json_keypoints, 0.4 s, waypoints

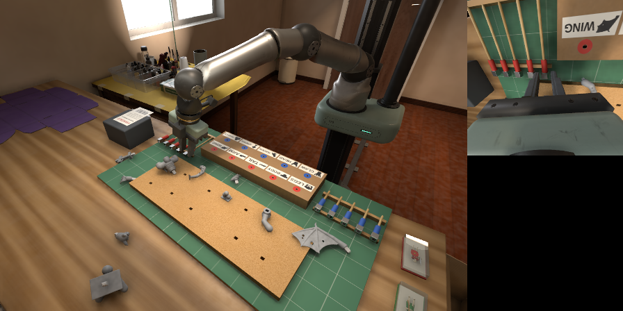R 698 -320 44, 0 -20 -98, 5 98 -20, 23. Base. Camera 1122 138 491, -66 -44 -61, -56 83 0
{"arm": {"points": [698.0, -295.4, 161.4, 696.5, -340.9, 48.2, 698.9, -298.6, 39.5]}, "base": [0.0, 0.0, 0.000]}

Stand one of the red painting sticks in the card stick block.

{"arm": {"points": [698.8, -295.4, 150.8, 697.0, -342.1, 38.2, 699.3, -299.9, 29.0]}, "base": [-0.2, 0.0, 0.000]}
